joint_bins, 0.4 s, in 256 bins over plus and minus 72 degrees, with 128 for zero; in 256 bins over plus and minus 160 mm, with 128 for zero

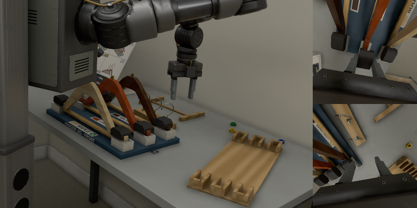R joints 120 54 -126 130 -71 6 -66, 401 -361 963, 0 0 -100, 74 -67 0, 58. L joints 107 3 -111 121 -64 5 -86, 384 44 936, 0 1 -100, -93 37 0, 37. Torso joints 734. Base. Camera -892 -789 1359, 88 36 -30, 40 -91 9

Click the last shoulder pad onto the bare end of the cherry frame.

128 128 128 128 128 128 128 134 124 124 124 125 131 123 126 0 128 128 128 128
